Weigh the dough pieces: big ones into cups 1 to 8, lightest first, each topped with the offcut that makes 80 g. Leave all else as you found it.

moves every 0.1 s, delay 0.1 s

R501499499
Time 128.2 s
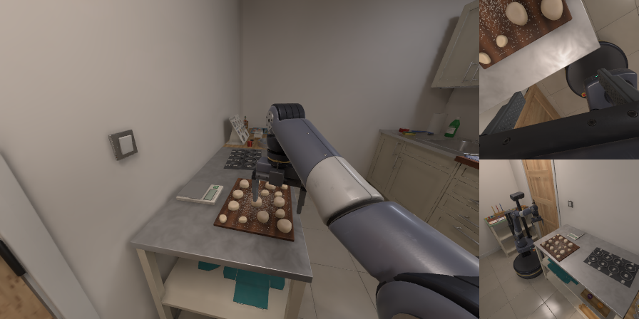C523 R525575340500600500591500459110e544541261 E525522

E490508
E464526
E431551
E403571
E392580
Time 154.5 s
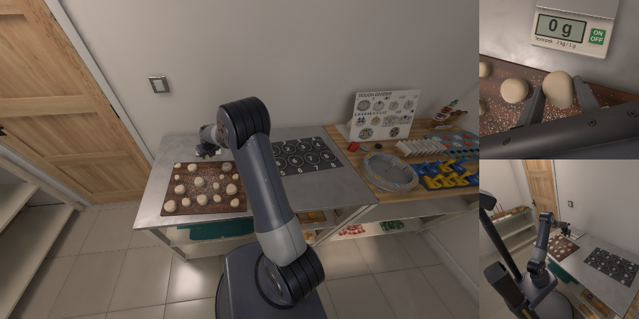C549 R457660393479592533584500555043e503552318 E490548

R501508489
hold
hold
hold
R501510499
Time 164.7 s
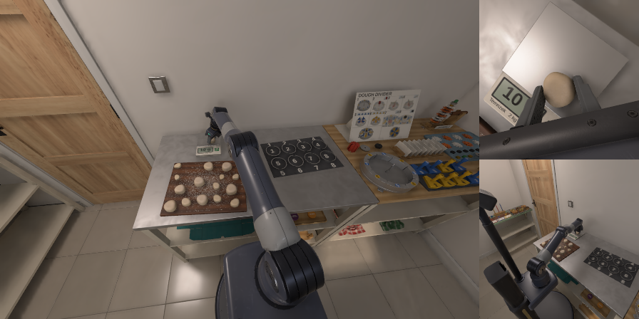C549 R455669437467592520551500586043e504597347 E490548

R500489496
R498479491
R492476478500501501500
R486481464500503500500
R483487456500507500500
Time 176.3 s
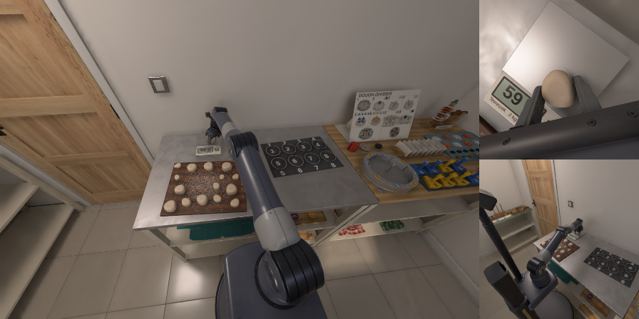C549 R455669437467592519551500586044e504597348 E490548

R500499499500500500497
R501499499500500501497
R501499499
R501498499500500500500
hold
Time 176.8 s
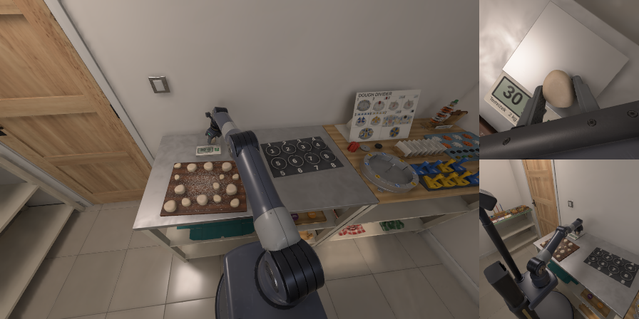C549 R455669437466592520551500586041e504596347 E490548

hold
R501487494
R500476487
R498475474500501500500
R496483460500502500500
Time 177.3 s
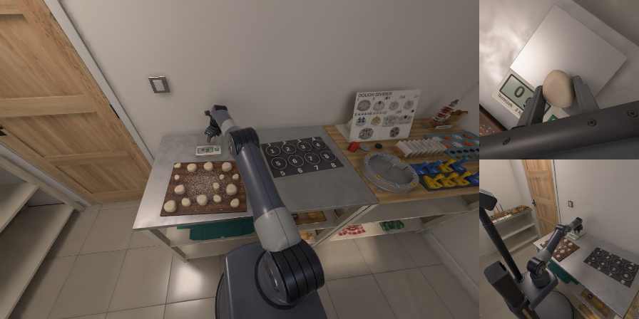C549 R455664434466592520551500586041e504590345 E490548

R496488450500505500500
R496494446500507500500
R496498446500508500500
R496500445499509500500
R497500445499509500500
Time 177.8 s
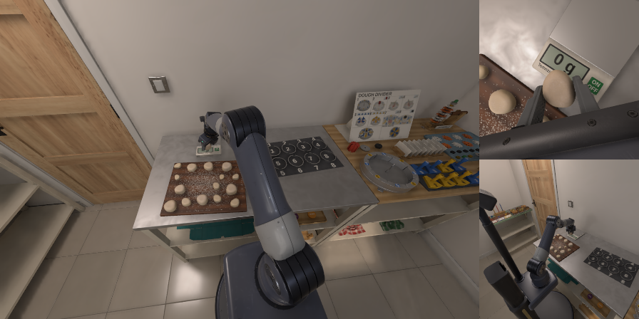C549 R453659409468592524560499580041e504562329 E490548

R497500445499508500500
R496500446499508500500
R496500446500508500500
R496502447500507500500
R497504450499505500500
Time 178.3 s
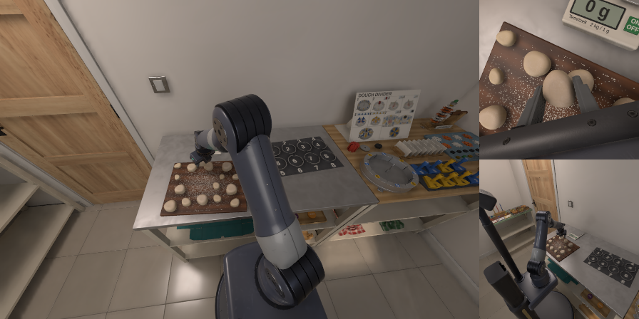C549 R450659377473592529573500568041e502546308 E490548

R498508462499503500500
R498512473
R499509486500500500500
R501503495
R501500499
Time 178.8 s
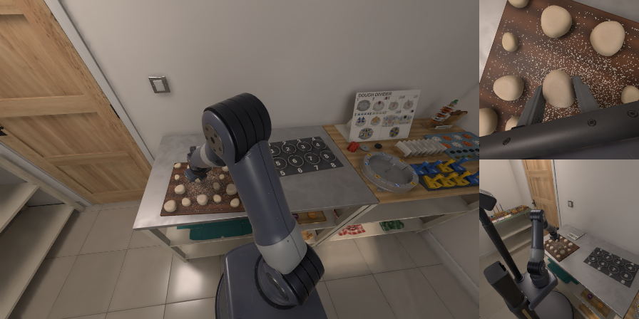C549 R449664362474592530576500566041e500544304 E490548

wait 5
R501499500
hold
hold
R501510500
R501520500
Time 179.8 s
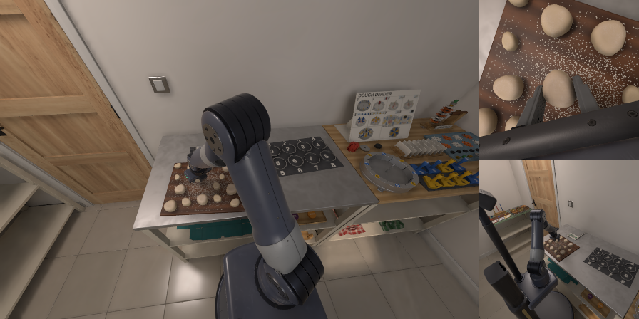C549 R449664362474592530575500566041e500544304 E490548

R501521499
R501515499
R501508499
R501503500500500500515
hold
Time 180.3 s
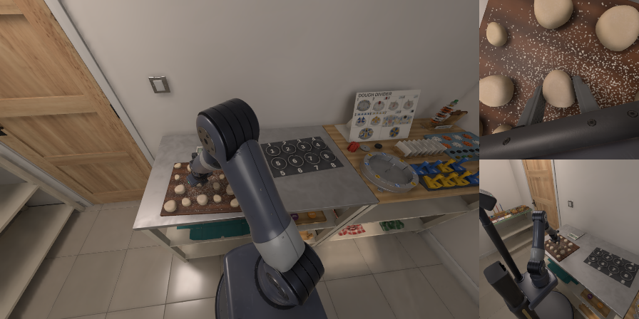C549 R449673361474592529575500566041e496549309 E490548

hold
hold
hold
hold
R501489499
R502479498
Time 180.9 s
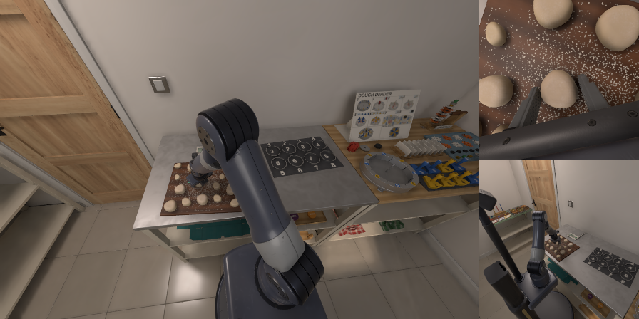C549 R449673361474592529575500566056e496549309 E490548

R504471491500497500500
R507468482500494500503
R511475470500490500500
R513487462500487500500
R513495461500487500500
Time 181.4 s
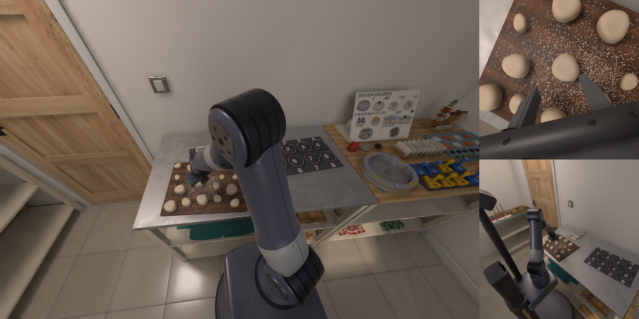C549 R452659352471592527567500574059e504540299 E490548

R513500465500489500500
R510503472499492500500
R507504480499495500500
R504503490
R502501497
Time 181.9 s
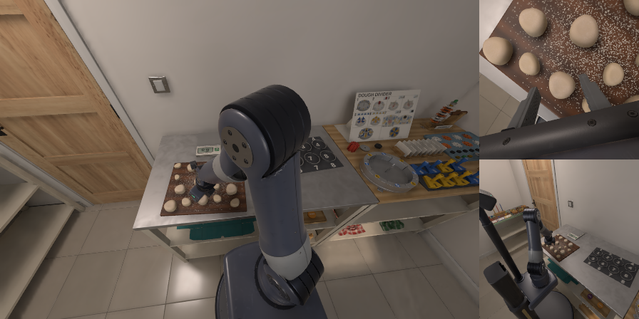C549 R458660337468592522555500583059e509535291 E490548

hold
hold
R500509501
R499518502500500501497
R498523502
R499523501500500500497
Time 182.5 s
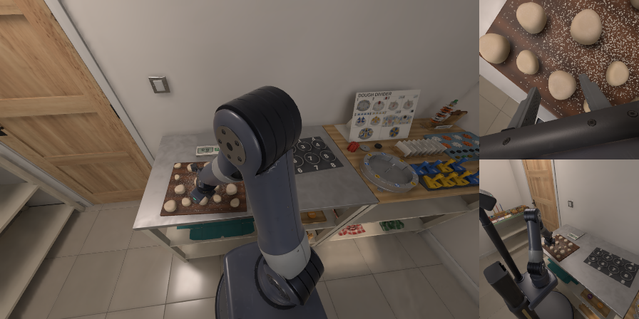C549 R457664337467592521555500583057e506537294 E490548

R500520500
R501514500500500501497
R502507499
R502502500500500500497
hold
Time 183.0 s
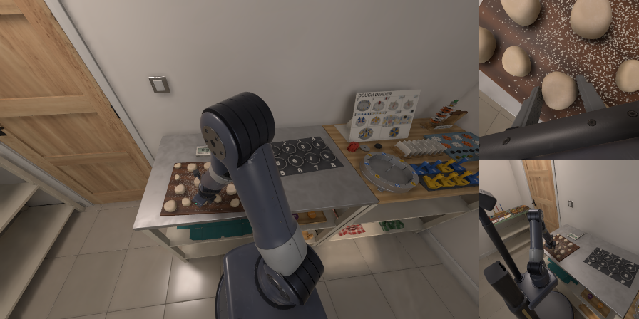C549 R457673337467592521555500583048e500542300 E490548

R500499499500500500497
hold
R501499500500500500497
hold
R501499500500500500497
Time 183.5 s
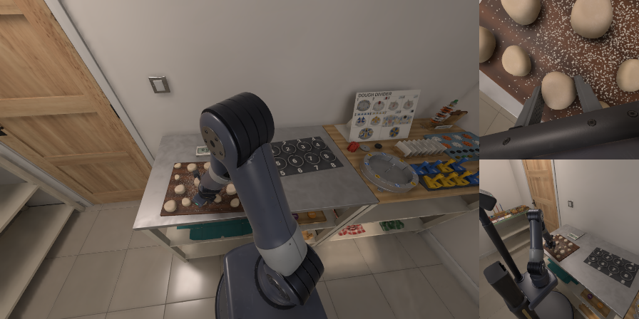C549 R457673337467592521555500583045e500542300 E490548

R501499499500500500497
R501499499501500500497
R501499500501500500497
hold
hold
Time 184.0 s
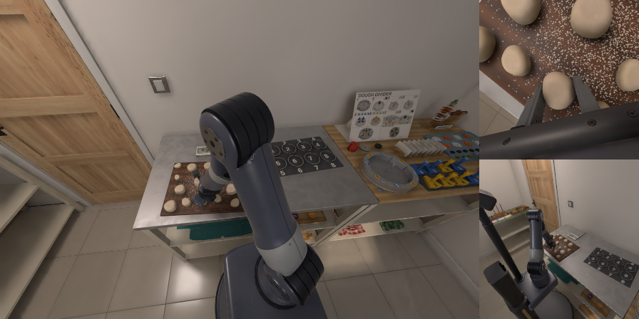C549 R457673337468592522555500583042e500542300 E490548

hold
R501486502
R501473508
R502468523
R502472539
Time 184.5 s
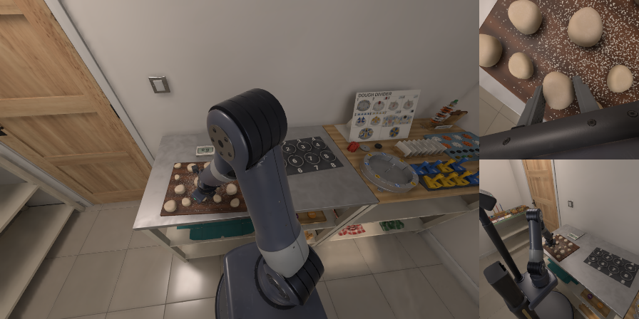C549 R457666340467592522555500584041e504539297 E490548

R501481549500499500500
R501491553
R500497555500499500500
R500498556
R501499555
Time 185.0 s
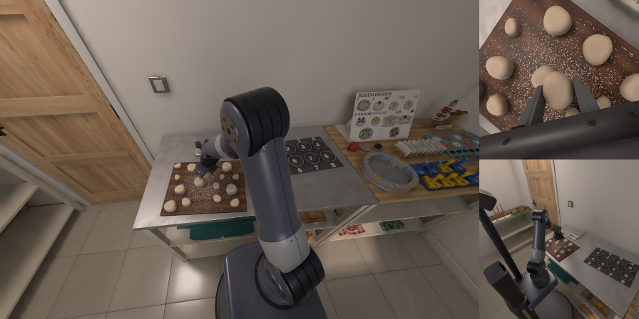C549 R457659371467592521554500584041e507544309 E490548

R501499555500499500500
R501499554
R501499555
R501499555501499500500
R500498554
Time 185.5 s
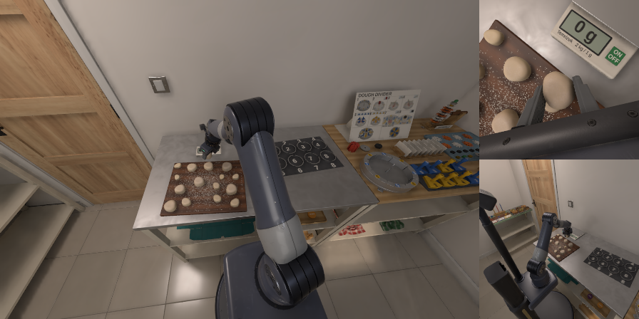C549 R456659398467592520552501585041e506554323 E490548

R500498554
R501499554
R501501552501499501500
R500503549
R500507538
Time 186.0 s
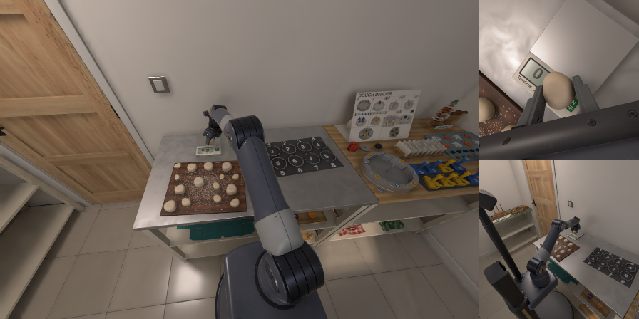C549 R456660427466592519551501586041e505576340 E490548

R500510525
R500506513
hold
hold
hold
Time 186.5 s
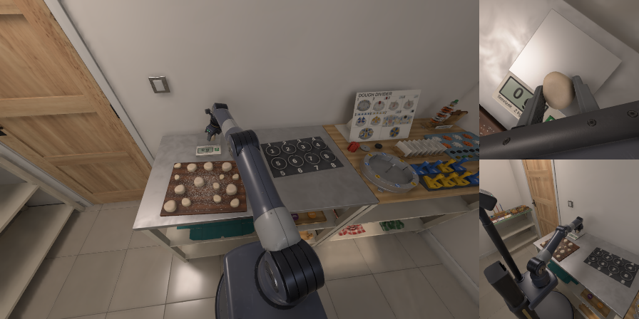C549 R456664437466592520551501586041e505595347 E490548

R501499499
hold
R501501499
R501506499
R500510499
R500509499
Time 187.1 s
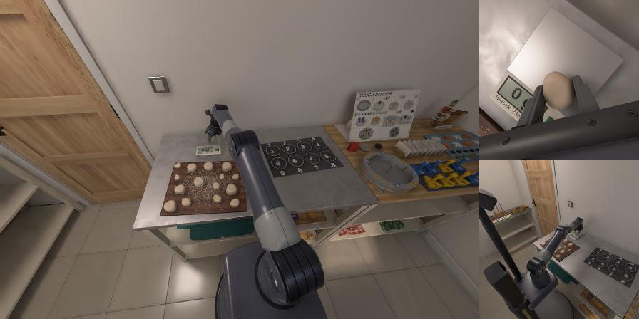C549 R456666437466592520551500586041e505595347 E490548

R501506499
R501503499
R501501499500500500514
hold
hold
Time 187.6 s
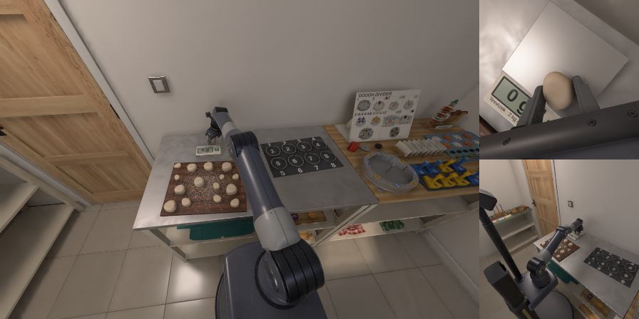C549 R455669437466592520551500586046e504597348 E490548

hold
hold
hold
hold
hold
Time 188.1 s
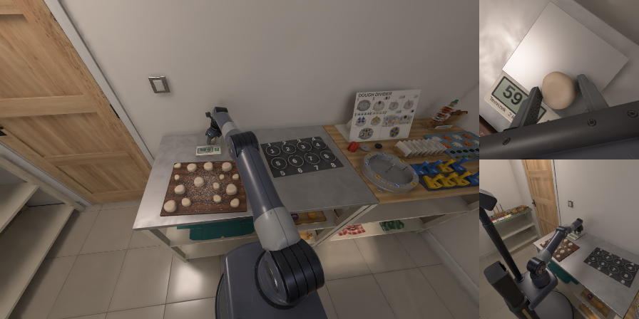C549 R455669437466592520551500586055e504597348 E490548

hold
R501498498
hold
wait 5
R501500499500500500497
hold
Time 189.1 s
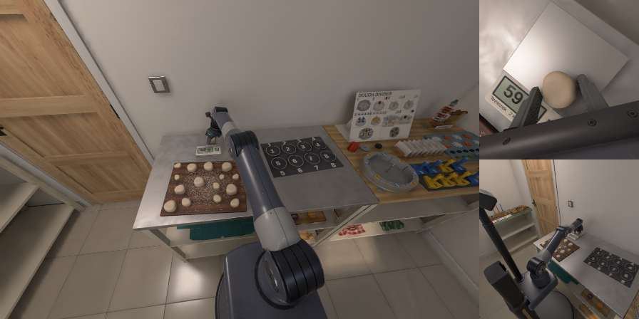C549 R456669437466592520551500586055e504596347 E490548

hold
R501499499500500500497
hold
R501499499500500500497
hold
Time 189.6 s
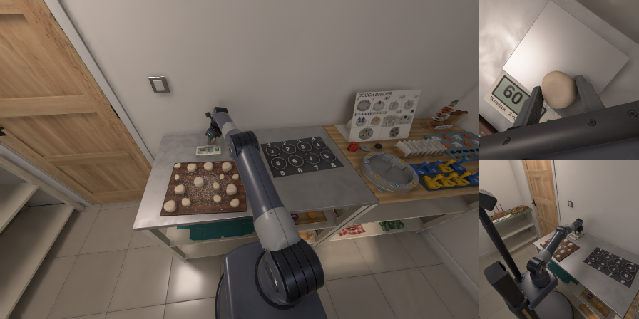C549 R456669437466592520551500586047e504596348 E490548

R500499500501500500497
hold
R501499499500500500497
R501499499500500500497
R501499499500500500497
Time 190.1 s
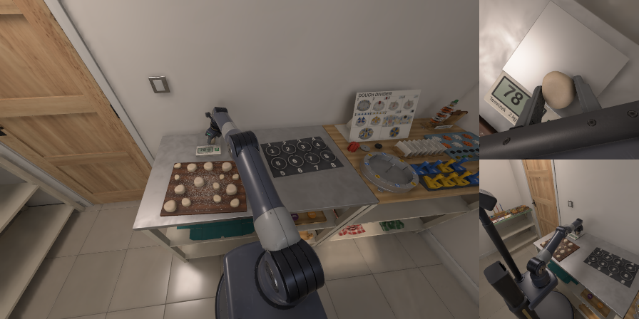C549 R455669437466592520551500586044e504596347 E490548

R501499499500500500497
R501499499500500500497
R501499499500500500497
R501499499500500500497
R501499499500500500497
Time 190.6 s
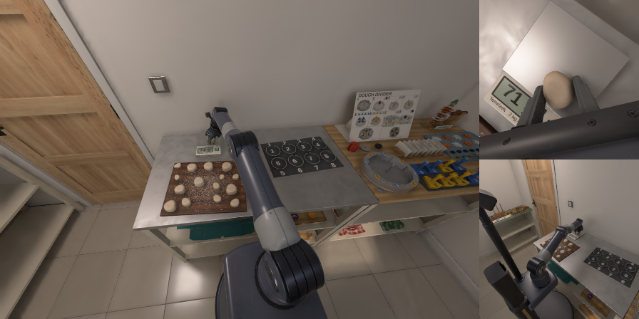C549 R455669437466592520551500586041e504597347 E490548

hold
hold
R501487494
R501476487
R501474474
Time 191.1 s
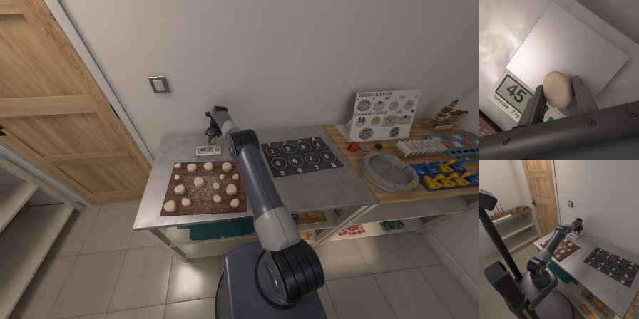C549 R455666435466592520551500586040e504594347 E490548

R501482460
R501488450500501500500
R501494446
R501498445
R501500444
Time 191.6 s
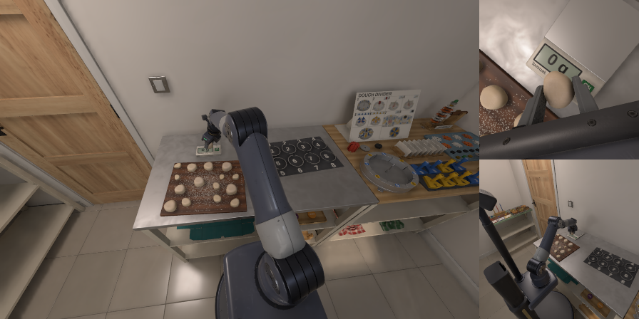C549 R456659412467592521552500586040e505566333 E490548

R501500444499501500500
R501500444
R501500445500501500500
R501499445
R502499445499501500500
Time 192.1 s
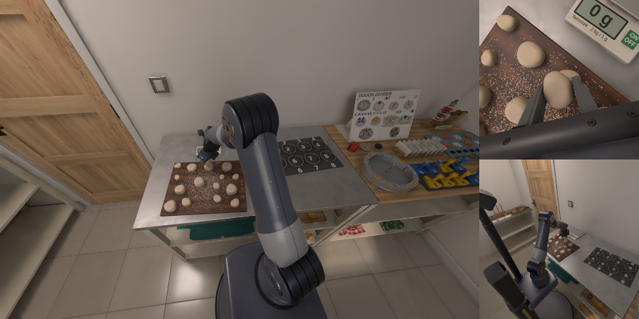C549 R456659382467592522553499585040e506549316 E490548

R502499445
R501500445
R500500445500501500500
R501502448
R501505451
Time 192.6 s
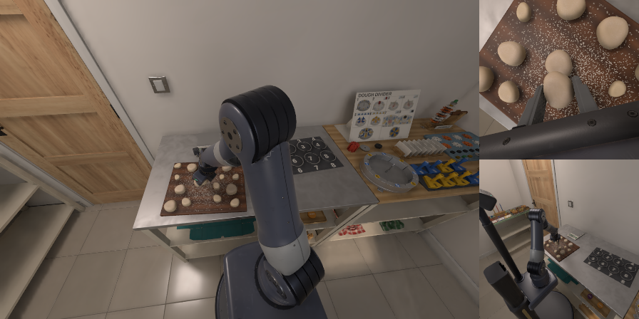C549 R457659352467592522555499583040e508539300 E490548

R501509462
R501512473
R501509486
R501503495
hold
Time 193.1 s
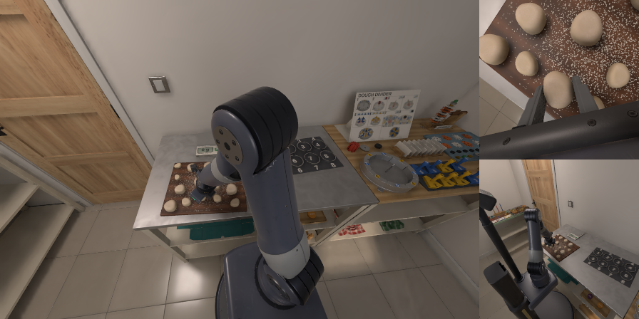C549 R457664337468592522555499584040e506537293 E490548

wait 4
R500500501
hold
hold
hold
R501510499
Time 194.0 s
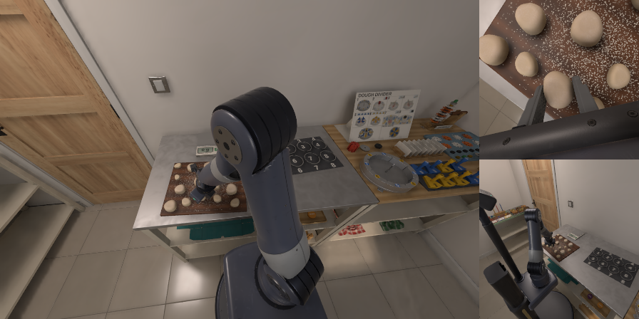C549 R457664338468592522555500584040e506537294 E490548

R501519499
R501520500
R501516500
R501509500
R501503500500500501516
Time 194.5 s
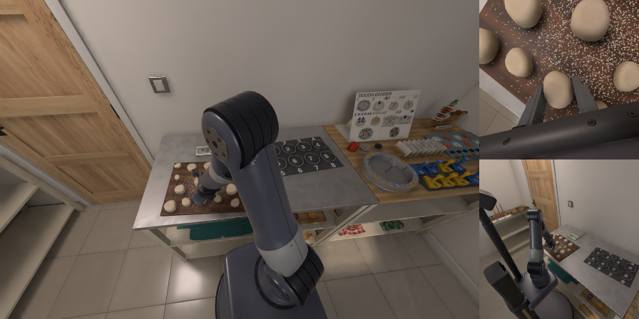C549 R457673337468592522555499583040e501542300 E490548

R501501499
R501500499
hold
hold
hold
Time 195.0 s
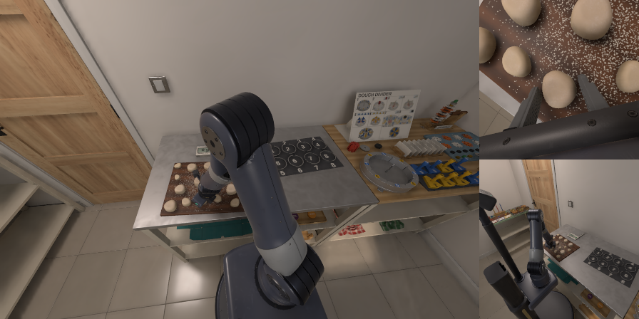C549 R457673337467592522555500583056e500542300 E490548

R501488500
R499476501
R491468505500499500500
R480467510500498499500
R468476515500497499500
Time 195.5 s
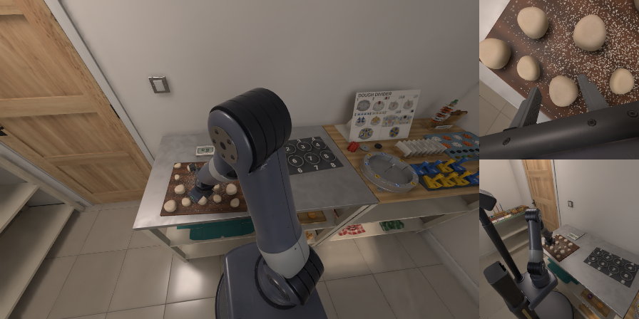C549 R453663339467592521554500584056e505538295 E490548

R460489518500497500500
R459498519500497501500
R462500518500497501500
R471502514500498500500
R479504509
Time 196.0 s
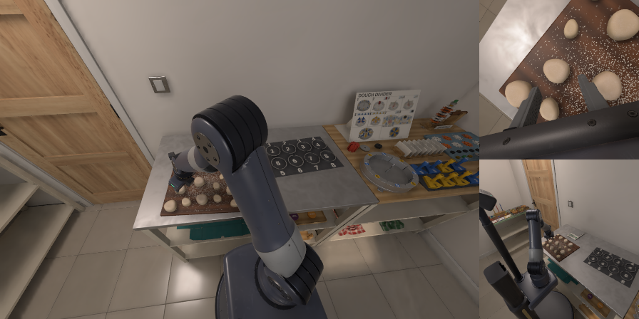C549 R433658348466592519549500587056e498542298 E490548

R489503504
hold
hold
hold
hold
R500508500
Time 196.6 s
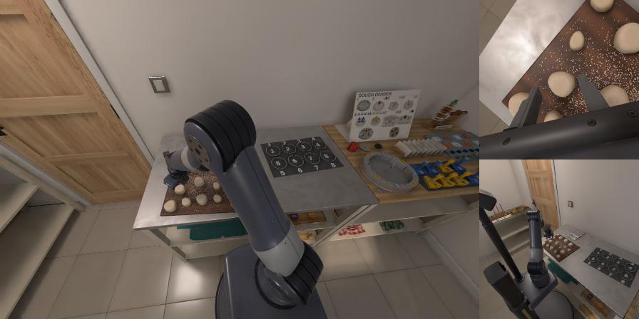C549 R429660350466592519549500587056e494545300 E490548

R499518501500499500497
R499523501
R500524500500500501497
R501520499
R502514500500500500497
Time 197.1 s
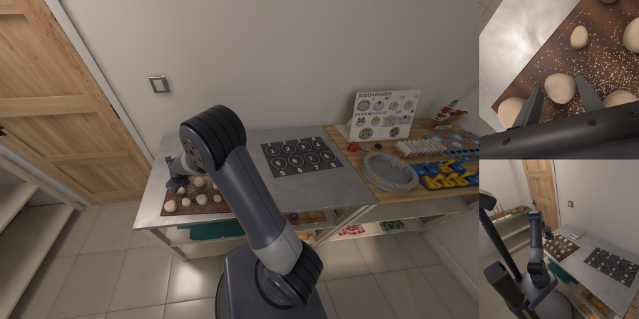C549 R428669350466592519548500588049e489550304 E490548

hold
R501504499500500500497
R501502499
R501501499500500500497
R501500499500500500497
